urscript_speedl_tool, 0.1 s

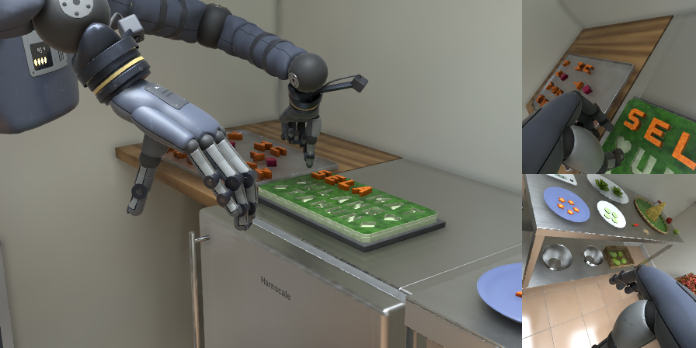R -76 259 713, 0 100 0, 98 0 -21, 96, tips 15 -12 123, 21 106 124, 4 106 125, -13 107 122, -28 104 102. L 91 429 1475, 0 100 0, 8 0 -100, 15, tips 15 -26 125, 16 -68 126, 6 -43 74, -10 -41 65, -21 -39 59. Base. Camera 510, 0 30 95, 100 2 0

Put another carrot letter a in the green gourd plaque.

speedl(in_tool([0.000, 0.000, 0.000, 0.00, 0.00, 0.00]), a=5) # right
rq_move(0) # right
set_thumb([0.000, 0.000, 0.000]) # right
set_index([0.000, 0.000, 0.000]) # right
set_middle([0.000, 0.000, 0.000]) # right
set_ring([0.000, 0.000, 0.000]) # right
set_little([0.000, 0.000, 0.000]) # right
speedl(in_tool([-0.157, -0.108, 0.005, -0.03, 0.02, 0.68]), a=5) # left
rq_move(216) # left
set_thumb([0.000, 0.000, 0.000]) # left
set_index([0.000, 0.000, 0.000]) # left
set_middle([0.000, 0.000, 0.000]) # left
set_ring([0.000, 0.000, 0.000]) # left
set_little([0.000, 0.000, 0.000]) # left
set_base([0.000, 0.000, 0.00])
